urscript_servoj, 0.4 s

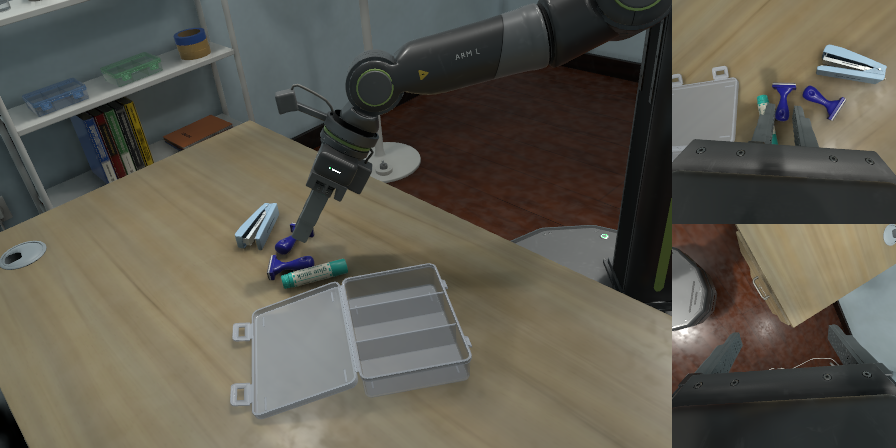R joints 43 -13 81 10 -109 90, 597 4 302, 13 33 -94, 91 33 25, 110. L joints 4 28 76 17 -49 -2, 519 481 62, 52 20 -83, 4 -98 -21, 22. Torso joints 852. Camera 355 1134 515, 15 -81 -56, -99 -9 -14
servoj([0.7481, -0.2256, 1.4206, 0.1785, -1.9015, 1.5734]) # right
rq_move(0) # right
servoj([0.0706, 0.4945, 1.3263, 0.3023, -0.8529, -0.0309]) # left
rq_move(204) # left
set_torso([0.852])

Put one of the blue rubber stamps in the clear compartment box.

servoj([0.7473, -0.2246, 1.4238, 0.1793, -1.9035, 1.5732]) # right
servoj([0.1782, 0.4588, 1.0620, 0.3209, -0.7052, -0.1140]) # left
